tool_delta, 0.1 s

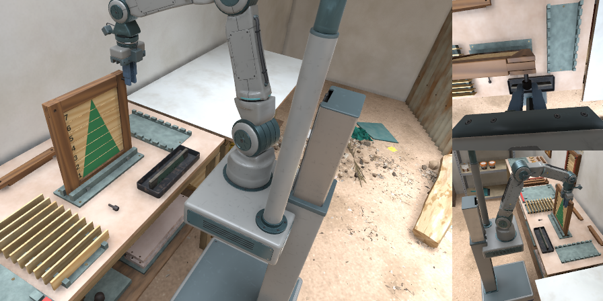R -271 485 993, 0 100 0, 46 0 89, 15. Base. Camera 827, 6 60 80, 99 -10 0

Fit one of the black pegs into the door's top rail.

R514500500500500500485 B500500500
